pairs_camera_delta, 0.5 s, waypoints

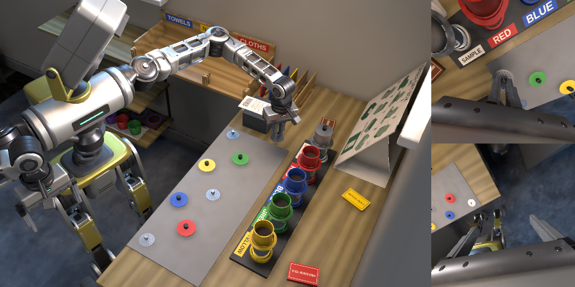R -388 166 1037, 2 69 72, -72 51 -47, 110. L 221 -36 1521, 2 69 72, -96 21 -18, 11. Base. Camera 1209, -2 -69 -73

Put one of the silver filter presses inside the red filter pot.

R: position x=+0 y=+1 z=+0 | L: position x=+79 y=+15 z=-118 rotation rx=+0.2 ry=+0.0 rz=+0.1 grip=-4 | base forward=+0 left=+0 turn_left=+0.0
